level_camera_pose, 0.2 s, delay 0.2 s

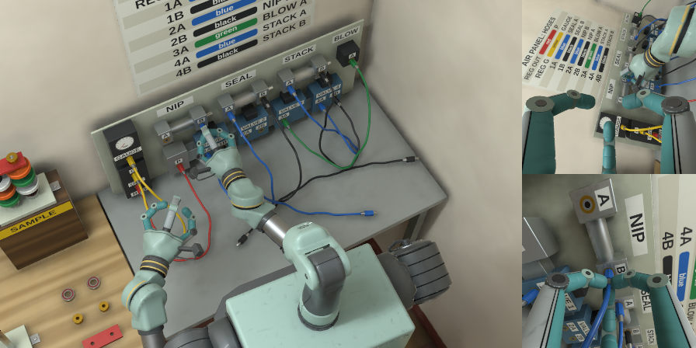R -152 1545 1043, -46 1 89, 62 -71 33, 6, tips 0 -12 132, 9 6 133, -9 5 133. L -202 1440 778, 23 0 97, 71 68 -17, 42, tips 0 28 133, 25 -15 133, -25 -14 132. Base. Camera 1761, -1 86 51, 100 1 0
R462886511454501589562429533006t500500500i500500500m500500500 L450860445523500597571568483042t500500500i500500500m500500500 B500500500

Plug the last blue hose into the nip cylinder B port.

R462887510454501589563429533000t500509492i486491486m514492486 L449861446523500597572568483042 B501500500
